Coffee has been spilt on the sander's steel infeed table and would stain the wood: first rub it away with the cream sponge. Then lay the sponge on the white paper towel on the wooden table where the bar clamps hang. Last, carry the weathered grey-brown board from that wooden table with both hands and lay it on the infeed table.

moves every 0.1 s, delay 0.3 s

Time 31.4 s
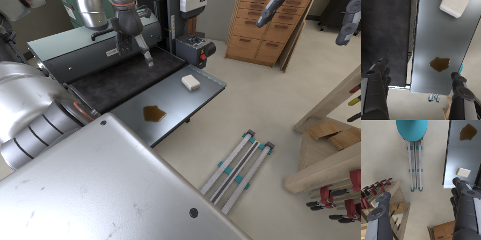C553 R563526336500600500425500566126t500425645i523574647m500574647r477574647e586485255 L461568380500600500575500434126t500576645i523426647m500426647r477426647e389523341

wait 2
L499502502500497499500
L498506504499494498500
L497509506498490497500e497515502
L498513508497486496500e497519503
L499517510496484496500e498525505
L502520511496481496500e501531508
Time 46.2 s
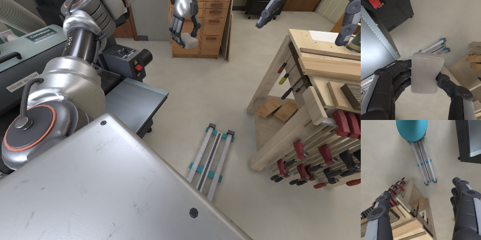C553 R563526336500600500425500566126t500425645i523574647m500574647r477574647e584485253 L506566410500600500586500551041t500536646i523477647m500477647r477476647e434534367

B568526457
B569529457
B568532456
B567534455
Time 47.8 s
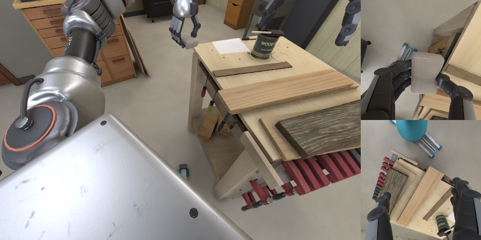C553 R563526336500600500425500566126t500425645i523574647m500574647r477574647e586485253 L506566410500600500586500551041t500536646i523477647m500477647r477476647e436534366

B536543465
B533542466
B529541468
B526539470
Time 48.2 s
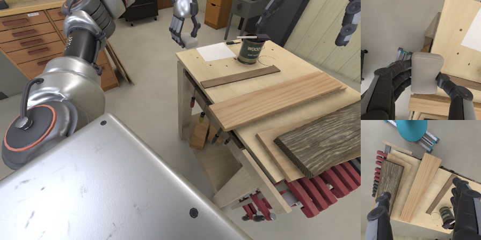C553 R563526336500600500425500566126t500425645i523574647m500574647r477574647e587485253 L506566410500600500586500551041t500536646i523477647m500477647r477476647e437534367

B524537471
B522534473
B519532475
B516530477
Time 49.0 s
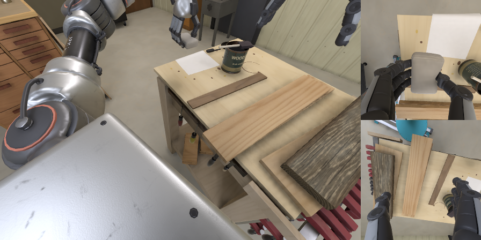C553 R563526336500600500425500566126t500425645i523574647m500574647r477574647e587485254 L506566410500600500586500551041t500536646i523477647m500477647r477476647e437534369

B507515488
B506512491
B504509493
B503507495
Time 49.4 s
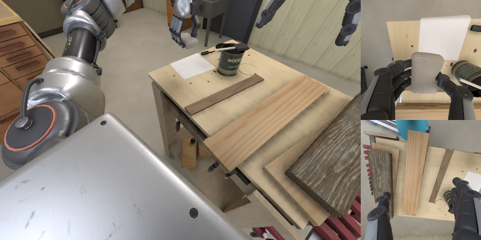C553 R563526336500600500425500566126t500425645i523574647m500574647r477574647e587485254 L506566410500600500586500551041t500536646i523477647m500477647r477476647e437534370

hold
hold
hold
hold
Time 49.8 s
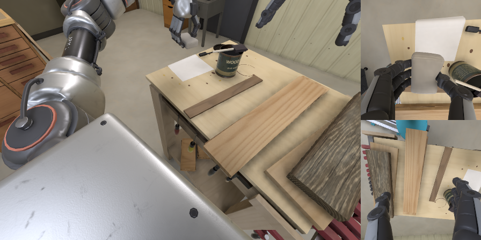C553 R563526336500600500425500566126t500425645i523574647m500574647r477574647e586485255 L506566410500600500586500551041t500536646i523477647m500477647r477476647e438534371

hold
hold
L503509506500497500500
L506518513500494500500
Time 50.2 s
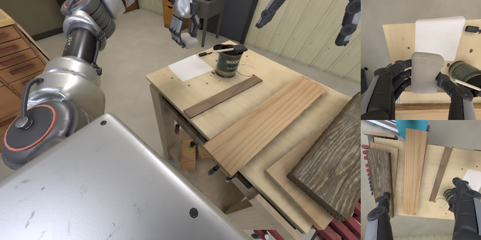C553 R563526336500600500425500566126t500425645i523574647m500574647r477574647e586485255 L506566410500600500586500551041t500536646i523477647m500477647r477476647e438534371

L510529521500491500500
L512537527500489500500
L513541529500487500500
L513542528501487500500
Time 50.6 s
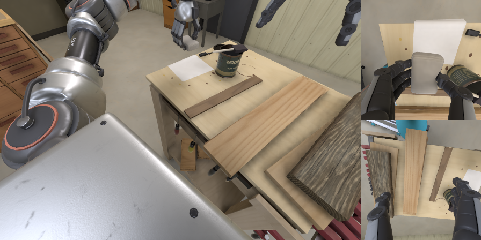C553 R563526336500600500425500566126t500425645i523574647m500574647r477574647e586485255 L509573415500600500582500557041t500536646i523477647m500477647r477476647e441537372

L511542523501491500500
L508540517501495500500
L505534511
L502527506501499499500
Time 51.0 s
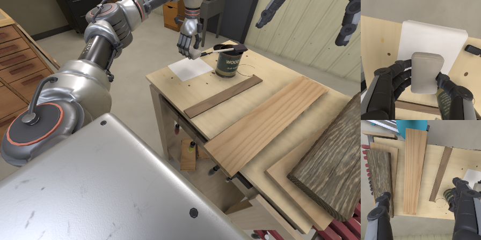C553 R563526336500600500425500566126t500425645i523574647m500574647r477574647e586485255 L514591427500600499571501570041t500536646i523477647m500477647r477476647e451543373

L501520502
L500515501
L500509500
hold
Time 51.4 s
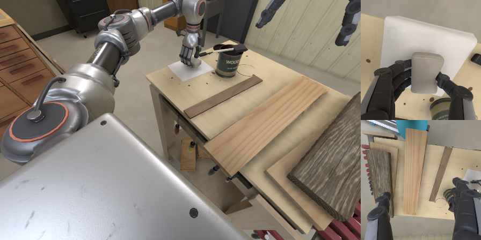C553 R563526336500600500425500566126t500425645i523574647m500574647r477574647e586485255 L515604430500600500569500572041t500536646i523477647m500477647r477476647e454549374

hold
hold
hold
Li500502500
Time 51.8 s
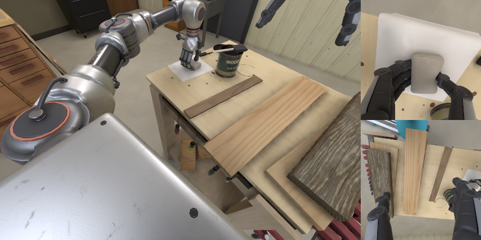C553 R563526336500600500425500566126t500425645i523574647m500574647r477574647e586485255 L515606430500600500569500572041t500536646i523477647m500477647r477476647e454550374

Lt500499500i500497501m500497501r500498500
Lt500506500i500486501m500486501r500487500
Lt500513500i500479500m500479500r500479500
Lt500513499i500479499m500479499r500479499
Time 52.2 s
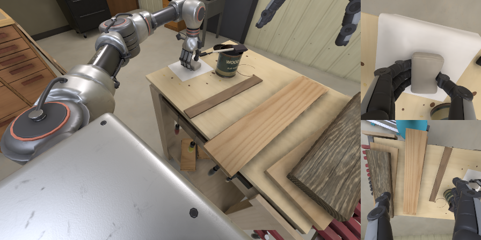C553 R563526336500600500425500566126t500425645i523574647m500574647r477574647e586485255 L515606430500600500569500572043t500536646i523476647m500476647r477476647e454550374

Lr500485499
Lt500505499i500493499m500493499r500493499
hold
hold
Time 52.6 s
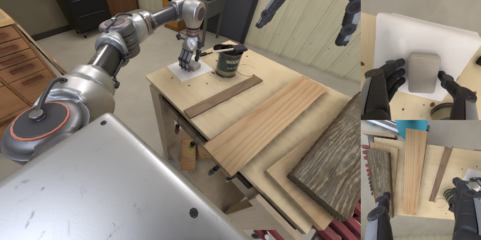C553 R563526336500600500425500566126t500425645i523574647m500574647r477574647e586485255 L515606430500600500569500572073t500547645i523456647m500456647r477456647e454550374

hold
hold
L501499500
hold
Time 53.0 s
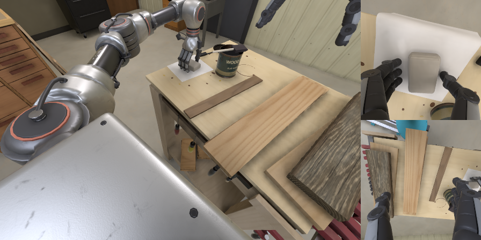C553 R563526336500600500425500566126t500425645i523574647m500574647r477574647e586485255 L515606430500600500569500572081t500550645i523451647m500452647r477452647e454550374

hold
hold
R509505499 L500489500
R520510499501501499500 L500476500
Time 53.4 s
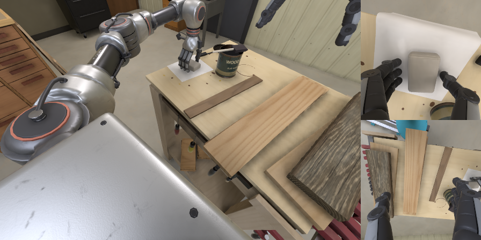C553 R563526336500600500425500566126t500425645i523574647m500574647r477574647e586485255 L515606430500600500569500572081t500550645i523451647m500451647r477452647e454550374

R532515498502502499500 L501463498
R540519496502502499500e525505489 L501456492500499501500
R544522496502502498500 L502461477500495500500
R545522497502503498500 L503473462499491499500
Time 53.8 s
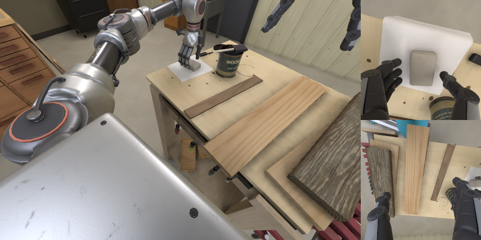C553 R569529336501600501426500567126t500425645i523574647m500574647r477574647e590486254 L515599430501600500569500572081t500550645i523451647m500451647r477452647e454547373

R544523497502503498500 L503483453499489498500
R545523497502502498500e524510489 L505489449499488498500
R546523497502502498500e521509489 L510493448499487498500
R546523497502502498500e520511490 L515495448498487498500
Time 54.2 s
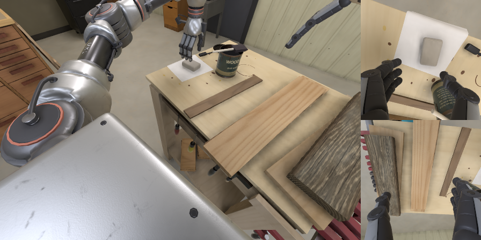C553 R591540334503600504429499570126t500425645i523574647m500574647r477574647e604490248 L517583415502600501561498579081t500550645i523451647m500451647r477452647e446541373

R545523497502502498500 L522497451498488498500
R546523497502503498500 L528498454498488498500e514498502
R546523497502503497500 L534500457498487498500e520495502
R545523497502502497500 L537501459498488498500e526496502
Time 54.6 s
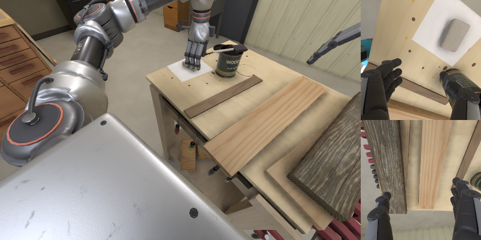C553 R608549333506600506430499572126t500425645i523574647m500574647r477574647e611494245 L522580396505600501546497588081t500550645i523451647m500451647r477452647e441542372

R545523496502502498500 L537500460499488498500e531501502
R546522497502503498500 L537500461499488498500e532501501
R546523497502503498500 L537501461499488498500e535497499
R545523497502502498500 L537500461499488498500
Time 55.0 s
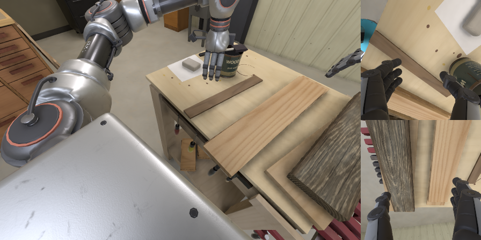C553 R628559332509599509433499574126t500425645i523574647m500574647r477574647e619501241 L536580377507600501529497596081t500550645i523451647m500451647r477452647e449540373

R545523497502502498500 L536500461499488498500
R545522497503503497500 L536500461499488497500
R543521497e507516501 L537500461499488497500
R539520498502502498500e504515504 L537500461500488498500
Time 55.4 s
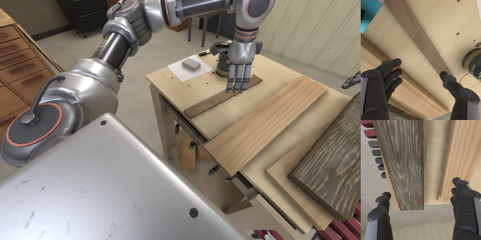C553 R648569330511599511436499577126t500425645i523574647m500574647r477574647e625508240 L552580360509600502511497599081t500550645i523451647m500451647r477452647e465539373

R531516498502502498500 L536500461500488498500
R521510499 L536500461499488497500
R510504499 L536500461499488497500
R502501500 L536500461500489498500
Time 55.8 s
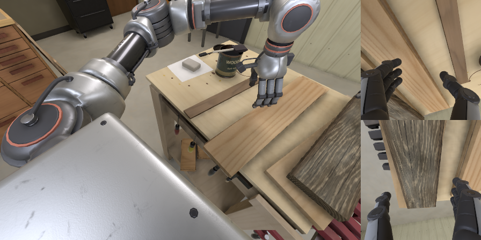C553 R667579329514598513439498579126t500425645i523574647m500574647r477574647e629518241 L570580341512599504490497599081t500550645i523451647m500451647r477452647e487537368

L536500460500489498500
L537500460500488497500
L537500461500488497500
L536500461499488497500
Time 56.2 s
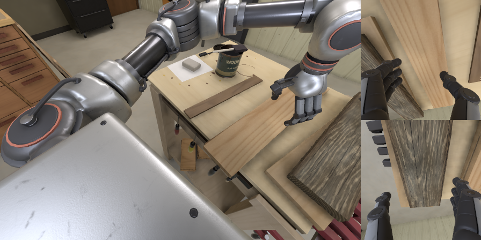C553 R670580329515598514439498579126t500425645i523574647m500574647r477574647e629520241 L585580326514599506475498597081t500550645i523451647m500451647r477452647e501536361

L536500461499488497500
L536500461500488498500
L535500463500489498500
L533500465500490497500
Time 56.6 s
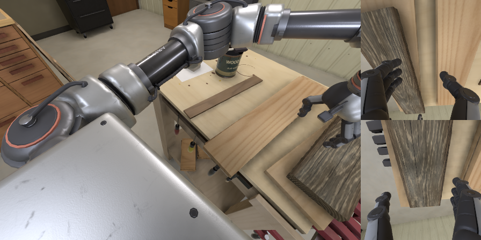C553 R670580329515598514439498579126t500425645i523574647m500574647r477574647e629520241 L603580307516598508455500589081t500550645i523451647m500451647r477452647e523534344

L526499473500492497500
L517499482500494498500
L508500492
hold
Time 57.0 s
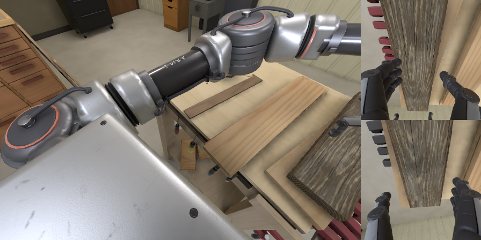C553 R670580329515598514439498579126t500425645i523574647m500574647r477574647e629520242 L616580292517598511442501581081t500550645i523451647m500451647r477452647e535533327

L500500501
hold
hold
Lt500508500i500492500m500492500r500491500
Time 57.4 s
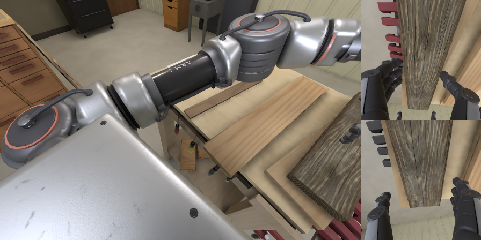C553 R670580329515598514439498579126t500425645i523574647m500574647r477574647e629520241 L619580290517598511439502580081t500550645i523451647m500451647r477452647e537532324

Lt500526497i500475497m500475497r500475497
Lt500542488i500457489m500457489r500457489
Lt500542482i500458484m500458484r500458484
Lt500531483
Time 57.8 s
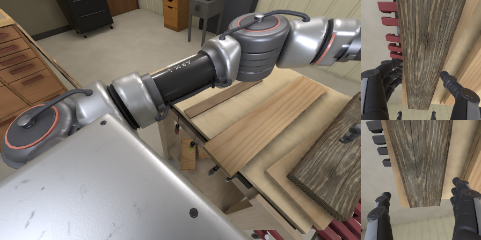C553 R670580329515598514439498579126t500425645i523574647m500574647r477574647e629520241 L619580290518598511440502580097t500557645i523443647m500443647r477443647e537532324

Lt500518488i500485490m500485490r500485490
Lt500510493
Lt500506495i500496497m500496497r500496497
Lt500504496
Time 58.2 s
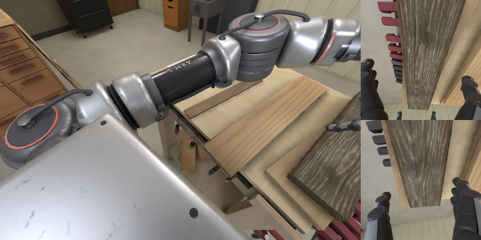C553 R670580329515598514439498579126t500425645i523574647m500574647r477574647e629520241 L619580290518598511440502580126t500595631i523402632m500402632r477401632e537532324

Rt500499499i500501499m500501499r500501499
Rt500493496i500508497m500508497r500508497
Rt500483490i500518491m500518491r500518491
Rt500477483i500523486m500523486r500523486
